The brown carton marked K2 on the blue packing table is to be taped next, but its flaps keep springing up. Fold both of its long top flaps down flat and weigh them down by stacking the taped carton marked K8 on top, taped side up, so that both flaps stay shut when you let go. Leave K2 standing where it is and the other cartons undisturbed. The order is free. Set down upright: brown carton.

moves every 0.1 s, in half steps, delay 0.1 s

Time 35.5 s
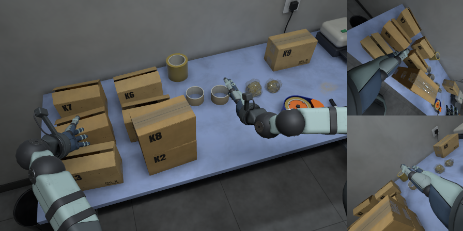C551 R521662400409522536540522589041t558573573i529623578m505632582r481623581e617635351 L432652369576519563550421464039t558426573i528379581m505369583r481376578e459636274

R506498499
hold
hold
L504498498
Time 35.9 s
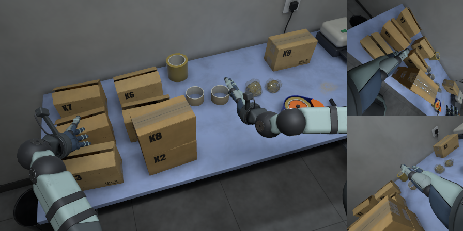C551 R521662400409522536540522589041t558573573i529623578m505632582r481623581e617635351 L433652369576519563550421464039t558426573i528379581m505369583r481376578e459636273

hold
hold
hold
hold
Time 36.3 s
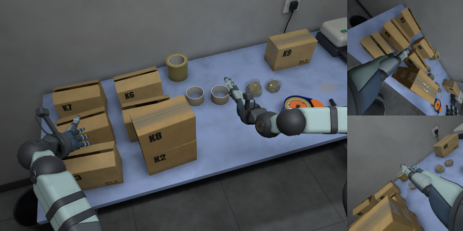C551 R521662400409522536540522589041t558573573i529623578m505632582r481623581e617635351 L433652369576519563550421464040t558426573i528379581m505369583r481376578e459636273

hold
hold
hold
hold
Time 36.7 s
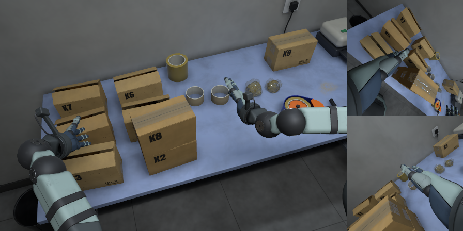C551 R521662400409522536540522589041t558573573i529623578m505632582r481623581e617635351 L433652369576519563550421464040t558426573i528379581m505369583r481376578e459636273

done
